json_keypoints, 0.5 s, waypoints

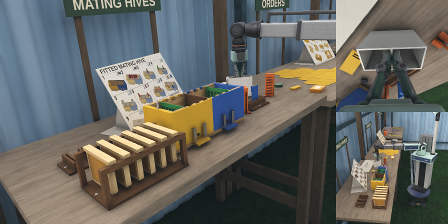R 578 -499 106, 0 -1 -100, -97 23 0, 3. Camera 1206 748 408, -19 -93 -31, -97 23 -10
{"arm": {"points": [577.5, -498.6, 226.3, 588.9, -502.0, 106.3, 566.4, -496.6, 106.3]}}

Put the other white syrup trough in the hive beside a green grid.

{"arm": {"points": [675.6, -377.1, 344.8, 684.1, -383.3, 224.9, 668.1, -371.2, 224.8]}}
